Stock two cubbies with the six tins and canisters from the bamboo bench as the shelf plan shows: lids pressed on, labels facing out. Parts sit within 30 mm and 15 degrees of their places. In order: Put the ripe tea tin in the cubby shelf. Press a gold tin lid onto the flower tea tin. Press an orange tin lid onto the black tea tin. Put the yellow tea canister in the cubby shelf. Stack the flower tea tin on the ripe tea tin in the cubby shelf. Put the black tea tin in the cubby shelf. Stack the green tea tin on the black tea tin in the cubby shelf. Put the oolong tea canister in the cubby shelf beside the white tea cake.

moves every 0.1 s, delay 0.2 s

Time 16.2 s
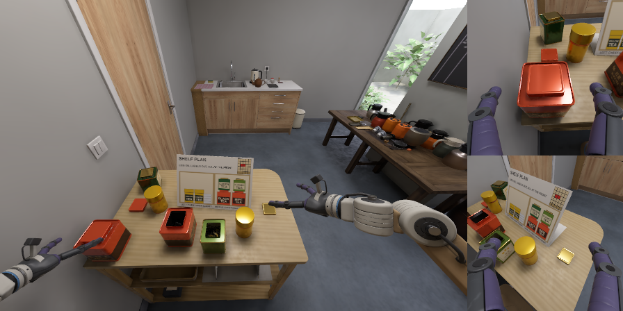C538 R549614341449554567581505558126t500426646i500574647e619596256 L361651317500557582600499501126t500575646i500426647e385596211 E500538

L500511515
L500516518
L501518519
L501519515
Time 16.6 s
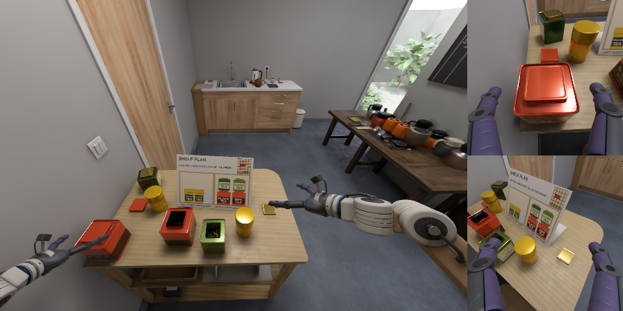C538 R549614341449554567581505558126t500426646i500574647e619596256 L361657324499557582600500501126t500575646i500426647e385599218 E500538

L501517509
L501516503
L500514500
L500511499
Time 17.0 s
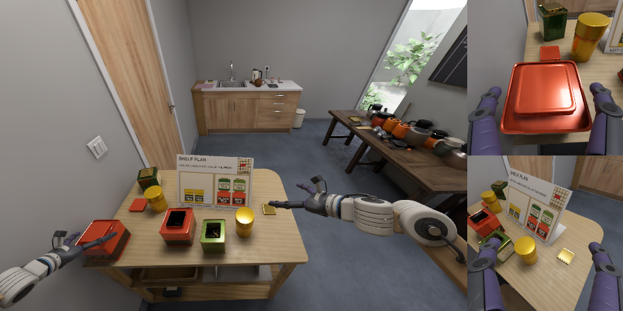C538 R549614341449554567581505558126t500426646i500574647e620596256 L361665328499557582600500501126t500575646i500426647e387602226 E500538

L501508499
L501504499
L501500499
hold
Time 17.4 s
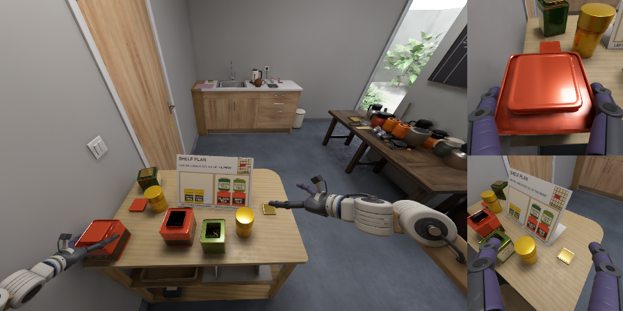C538 R549614341449554567581505558126t500426646i500574647e620596256 L361669328499557582600500501126t500575646i500426647e388602228 E500538

hold
Lt500495500i500505500
hold
Lt500495500i500505500
Lt500496500i500504500
Li500505500
Lt500497500i500502500
Lt500496502i500509503
Lt500484504i500527504
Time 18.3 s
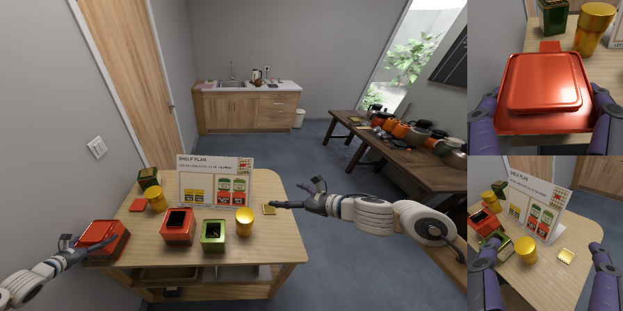C538 R549614341449554567581505558126t500426646i500574647e619596256 L361669328499557582600500501118t500567646i500433647e388602228 E500538

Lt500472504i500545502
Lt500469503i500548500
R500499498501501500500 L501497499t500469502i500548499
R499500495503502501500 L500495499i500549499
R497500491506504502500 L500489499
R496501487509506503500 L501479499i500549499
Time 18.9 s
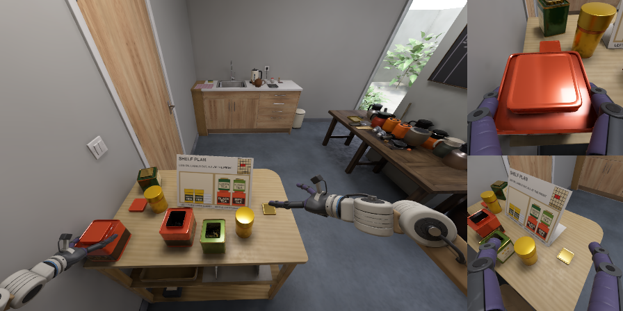C538 R549614341449553568582505557126t500426646i500574647e619597254 L361669328499558582600500501114t500565647i500434647e388602228 E500538

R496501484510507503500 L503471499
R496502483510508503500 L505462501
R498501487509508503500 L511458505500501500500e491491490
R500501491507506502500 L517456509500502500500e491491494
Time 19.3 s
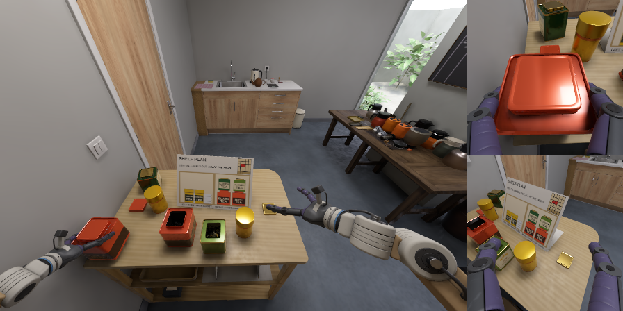C538 R547614336453542578586502551126t500426646i500574647e611607237 L361660328499558582600500501113t500565647i500435647e386600223 E500538

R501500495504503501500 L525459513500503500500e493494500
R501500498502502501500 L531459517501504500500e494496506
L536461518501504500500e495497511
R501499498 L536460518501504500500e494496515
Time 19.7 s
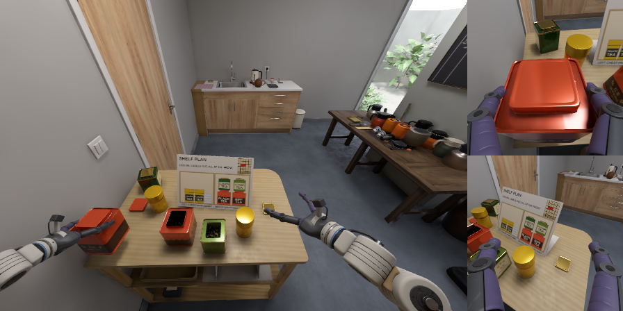C538 R546615333458535584589500545126t500426646i500574647e604610227 L370642333501558581600501498113t500565647i500436647e383598223 E500538

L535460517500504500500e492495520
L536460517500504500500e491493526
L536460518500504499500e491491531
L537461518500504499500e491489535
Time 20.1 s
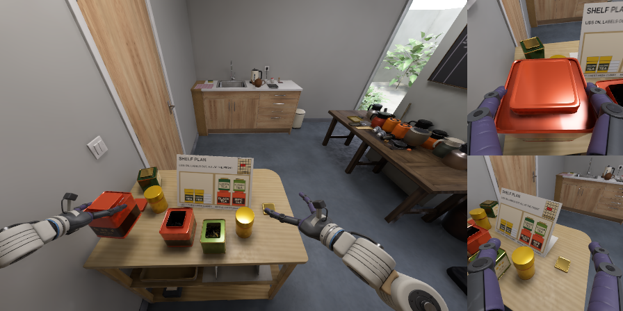C538 R546615333458534584590500544126t500426646i500574647e603611226 L387624342506558581600501492113t500565647i500436647e380596231 E500538

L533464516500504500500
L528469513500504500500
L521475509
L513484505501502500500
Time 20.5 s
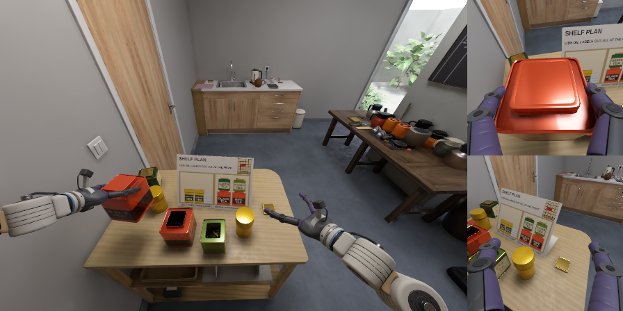C538 R546615333458534584590500544126t500426646i500574647e603611226 L401609350510558581599501487113t500565647i500436647e377591246 E500538

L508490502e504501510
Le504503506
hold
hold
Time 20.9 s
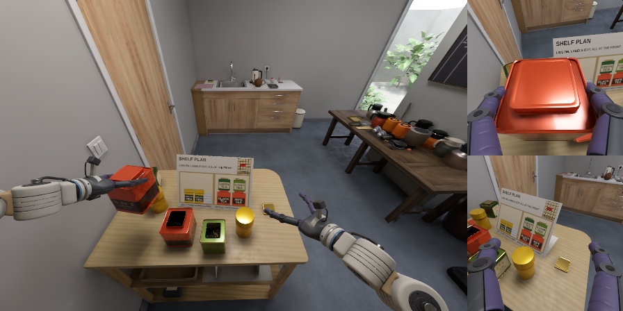C538 R546615333458534584590500544126t500426646i500574647e603611226 L405605352511557581599501486113t500565647i500436647e378590251 E500538

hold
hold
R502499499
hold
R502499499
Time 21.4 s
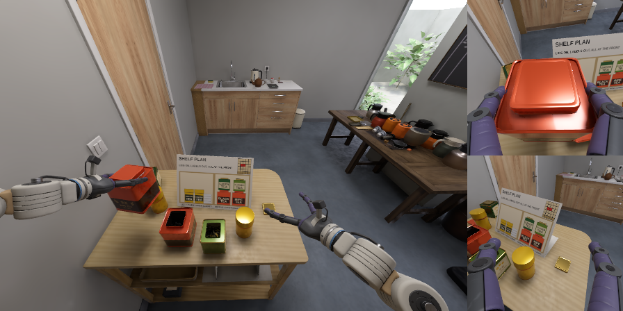C538 R546615333458534584590500544126t500426646i500574647e603611226 L405605352511557581599501486113t500565647i500436647e378590251 E500538

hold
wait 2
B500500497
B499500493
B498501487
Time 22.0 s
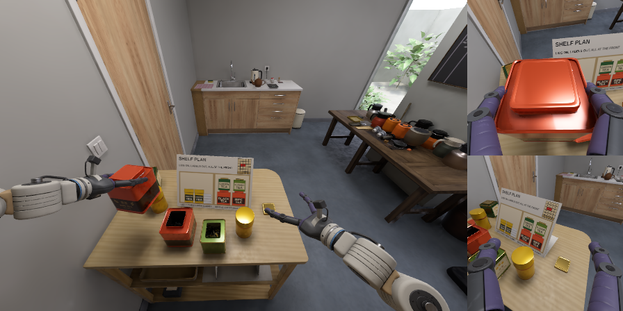C538 R546615333458534584590500544126t500426646i500574647e603610226 L405605352511557581599501486113t500565647i500436647e378590251 E500538

B498501482
R501499498 B498501477
B497502471
B497502466
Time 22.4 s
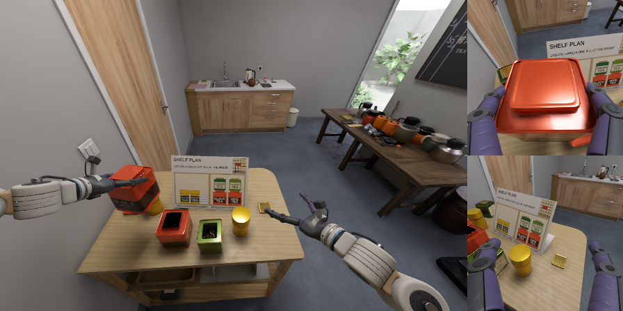C538 R546615333458534584590500544126t500426646i500574647e603610227 L405605352511557581599501486113t500565647i500436647e378590249 E500538

B496502461
B495503456
B495503452
B495503447
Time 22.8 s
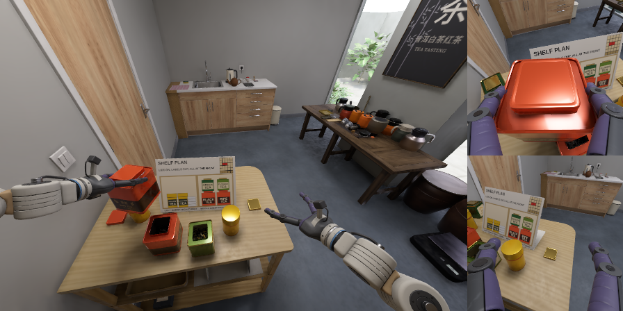C538 R546615333458534584590500544126t500426646i500574647e603610226 L405605352511557581599501486113t500565647i500436647e378590251 E500538

B495504443
B494504440
B493504434
B493504432
